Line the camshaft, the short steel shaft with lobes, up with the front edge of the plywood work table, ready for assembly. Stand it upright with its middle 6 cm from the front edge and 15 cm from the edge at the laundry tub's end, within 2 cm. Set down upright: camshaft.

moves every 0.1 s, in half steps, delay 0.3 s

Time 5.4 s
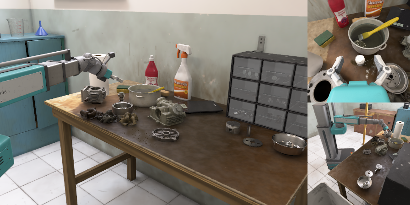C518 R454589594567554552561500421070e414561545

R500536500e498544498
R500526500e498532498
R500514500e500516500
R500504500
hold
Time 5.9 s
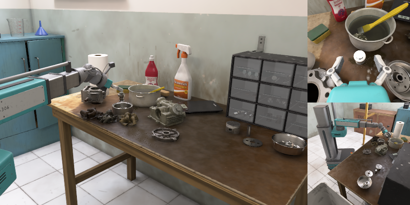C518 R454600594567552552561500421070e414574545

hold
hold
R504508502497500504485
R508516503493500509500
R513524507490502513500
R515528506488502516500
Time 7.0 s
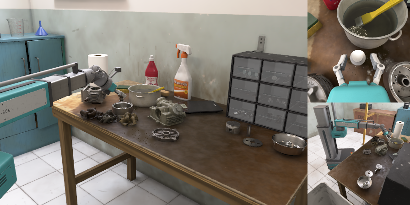C518 R458608596560566545560500420055e420576550

hold
hold
R500500500500502500460
R500500500500502500460
R500500500500500500460
R500498500500500500460
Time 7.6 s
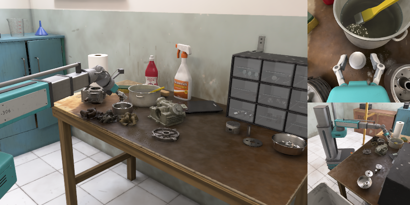C518 R459610597558569544560500420055e422576552

R500498500500500500460
R500500498498500500462
hold
hold
hold
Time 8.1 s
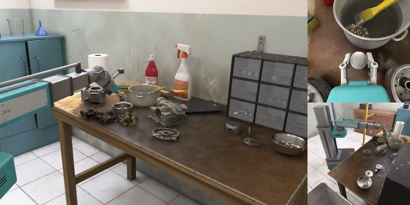C518 R459610597558569543560500420035e422576552

hold
R502496500
R502484500e502484500
R500468500e500468500
R498452500e498460498
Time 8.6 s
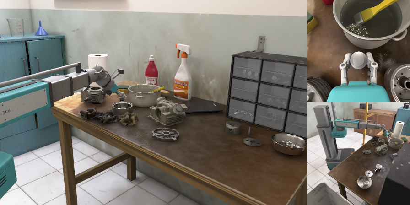C518 R459610597558569543560500420035e422576552

R498442500e495456495
R500440498e495456495
R500446498e500456496
R500448500e500456498
R500446500e500456498
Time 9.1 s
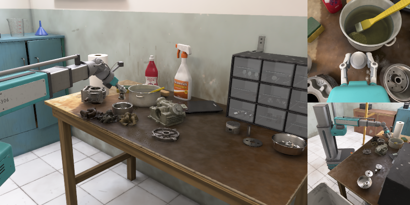C518 R459599597559568543560500420035e422567552

R500450500e500458498
R498462500e504460502
R500480500
hold
hold
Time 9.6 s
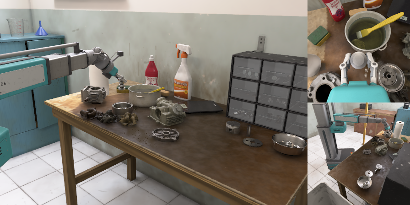C518 R459587597558569543560500420035e422555552

hold
hold
R508498485
R518498468500502500500
R530498448500506500500
R539498435500508500500
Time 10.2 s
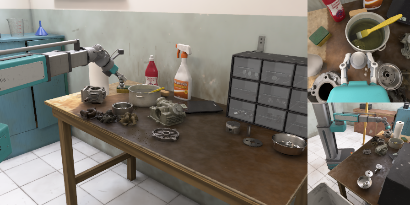C518 R459586597558570543560500420035e422552552

R549498420500510500500
R554498411500512500500
R557500407500512500500
R560500408500512500500
R560498408500514500500
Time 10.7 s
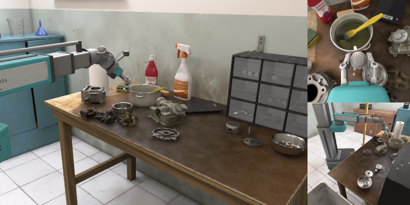C518 R468586582560569540555500417035e429552540

R558498409500514500500
R557498407498514500500
R557498407498514500500
R558498409500516498500
R558500409500516498500
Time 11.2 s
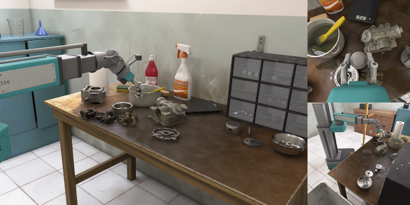C518 R485586557564570532545500411035e440552520

R559500406500514500500
R559500406500514500500
R557498407500516498500
R558500409500516498500
R558500409500516500500
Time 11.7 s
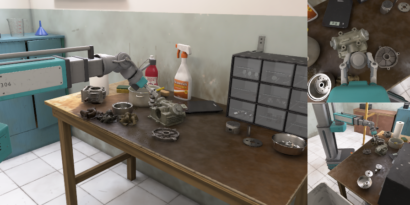C518 R501586531568570523532500405035e451552501

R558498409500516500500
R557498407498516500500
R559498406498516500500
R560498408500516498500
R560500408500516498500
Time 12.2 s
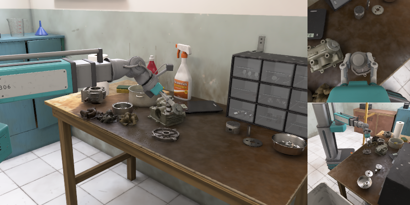C518 R517586505571570514518500402035e463552484

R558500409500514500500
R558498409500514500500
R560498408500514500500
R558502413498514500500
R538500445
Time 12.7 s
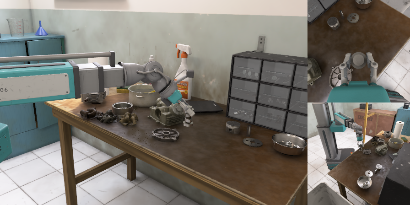C518 R533586480572570503504500400032e476552467

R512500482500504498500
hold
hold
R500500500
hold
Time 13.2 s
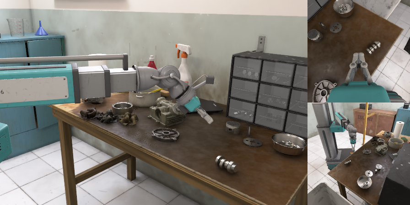C518 R545586462572570497495500400000e486552456

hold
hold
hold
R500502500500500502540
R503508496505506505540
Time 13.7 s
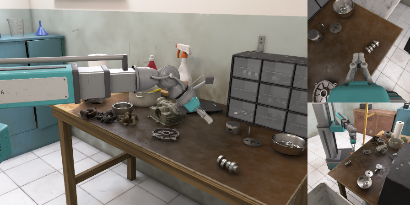C518 R545586462572569496495500400000e486552456

R509516489510512513540
R516528482517520522540
R521536475524528531540
R526542469529536541540
R528542462530542549500
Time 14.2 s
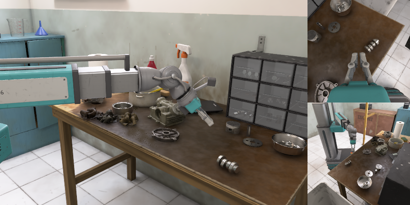C518 R545588461568573496491503401008e489552455

R530536460532544553500
R532526462533542555500
R534518462531540557500
R533506460531538557500
R528496464526532551500
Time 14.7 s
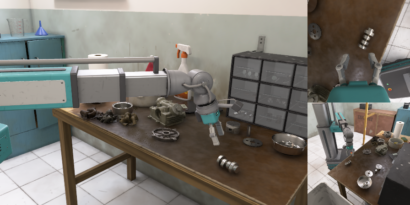C518 R552598452534594501453518414051e512552446

R524488469521526544500
R517488478516518532500
R512490484511510521500
R505494493505504511500
hold
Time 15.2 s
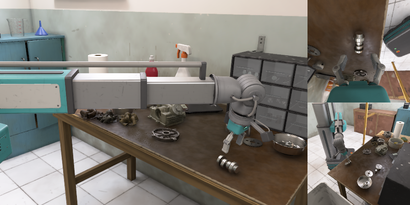C518 R561599443489597523421505439056e541552429

hold
hold
hold
R500508500e500508500
R500524500e500524500
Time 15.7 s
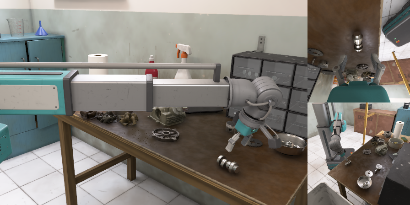C518 R562598441480594528418500443056e547552424

R500542500e498538502
R500552500e498544502
R500558500e497544504
R500556500e498544502
R500554500e500544500
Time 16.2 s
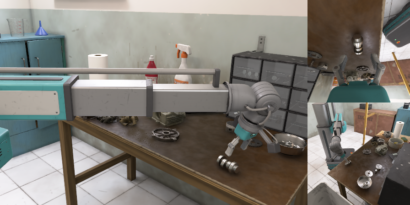C518 R562603441481594528418500443056e547557424

R500546500e502544498
R500532500e503534496
hold
hold
hold
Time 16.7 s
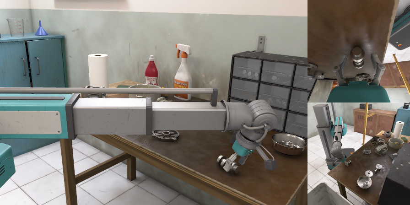C518 R562615441481594528418500443056e547569425

hold
hold
R500500500500500500460
R500500500500500500460
R500500500500500500460
R500500500500500500460
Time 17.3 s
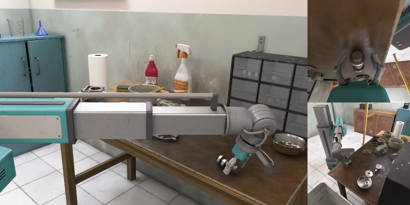C518 R562617441480594528418500443056e547571424

R500500500500500500460
R500500500500500500464
hold
hold
hold
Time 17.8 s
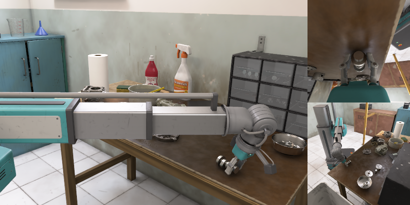C518 R562617441480594528418500443035e547571424

hold
R500496500
R500482500e500484500
R500466500e500468500
R500458500e500460500
R500460500e502464500
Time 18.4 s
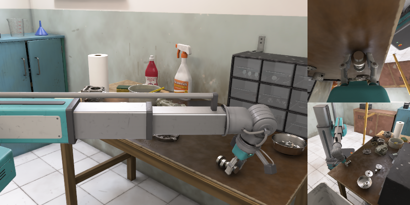C518 R562617441481594528418500443035e547571424

R500474500e500478500
Re500494500
hold
hold
hold
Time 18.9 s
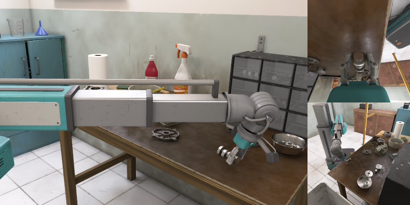C518 R562608441481594528418500443035e547562425

R500500498502502496500
R500502498501502488500
R500504496500502480500
R499504494499500476500
R499504492496500470500
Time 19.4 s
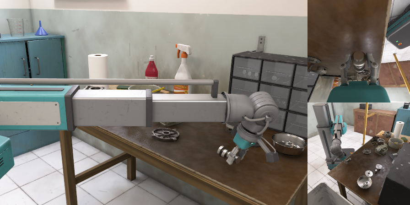C518 R563608440483594528418502443035e546562424

R501502492494500466500
R499498494492498465500
R499496492490498465500
R499494492488498467500
R499490492486496467500
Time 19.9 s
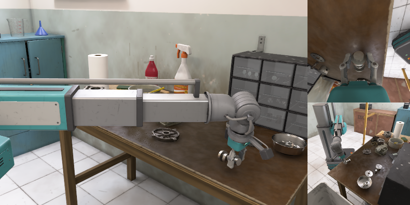C518 R563609439509596525421522443035e535562424

R499488492484494468500
R499486494482494470500
R499484494481494472500
R499480494481492472500
R499476492479490472500
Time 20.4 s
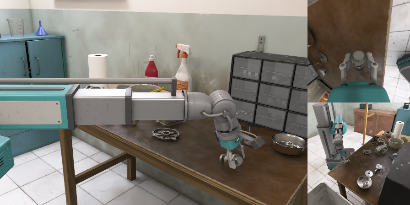C518 R563607436538592513433537435035e521562427

R499476492479492472500
R499474494479492472500
R500472496477490475500
R500468496477490475500
R499468494477490477500
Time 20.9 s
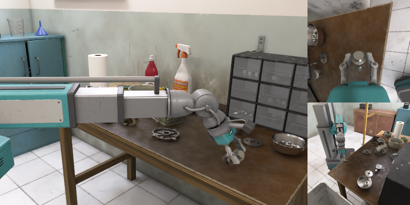C518 R563601435560580500449539423035e510562431

R499466494475488477500
R499466494473488477500
R497464494473488477500
R498464496475488479500
R500464496475490479500
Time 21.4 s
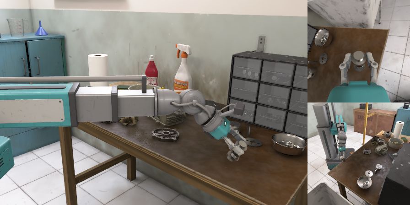C518 R563593433578562491466529411035e501562433

R500464496473490479500
R500466496476490483500
R500470496478490484500
R500478498482492488500
R498484498489496493500
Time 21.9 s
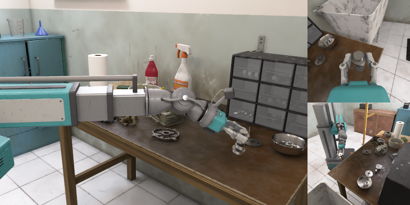C518 R563583432589543487480511403035e495562434

R498492500496498497500
R500496500
hold
hold
R498500500
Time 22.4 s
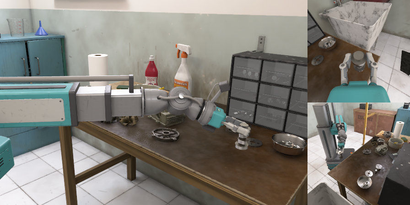C518 R562579432593534487486501401035e492562434

R498508500e500508500
R500520500e500522500
R500536500e500534500
R500548500e502542500
R500554500e502544500
R500552500498500498500e502544500
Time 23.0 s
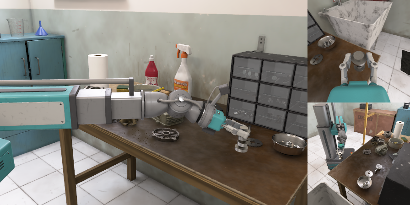C518 R563582431593535487486501401035e493564434

R498548500e500544500
R498550500e500544500
R500548500e500542500
R500548500e500544500
R500546500e500544500
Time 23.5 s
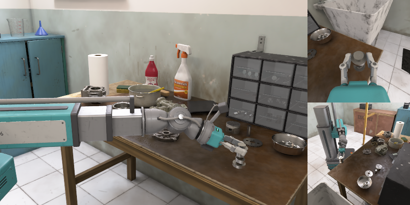C518 R562596431592536487486501401035e493577434

R500538500e498544500
R500524500e498530500
R498508500
hold
hold
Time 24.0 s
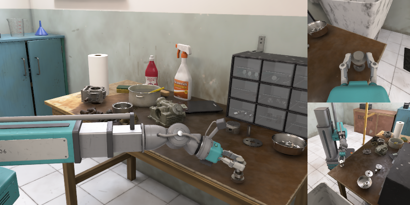C518 R563607431593534487486500401035e493589434

hold
R500502500502500500535
hold
R500502500500500500500
hold
hold
